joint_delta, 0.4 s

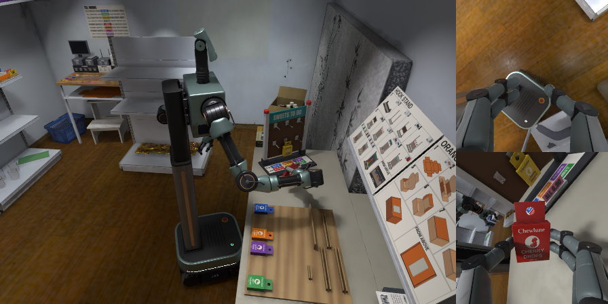R joints 13 34 79 92 -104 43, 447 -272 913, -11 85 -52, 72 -29 -63, 50, tips 0 -34 145, 12 33 146, -12 33 146. L joints -55 10 133 0 -99 -142, 53 292 771, -34 14 -93, 82 52 -22, 39, tips 0 29 146, 12 -28 146, -12 -28 147. Torso joints 742. Base. Camera -123 -1424 1878, 17 82 -55, 98 -22 -3

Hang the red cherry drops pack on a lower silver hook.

R521363376556510156485t500517496i500488498m500488498 L500501500501500501501t500500500i500500500m500500500 B500500500
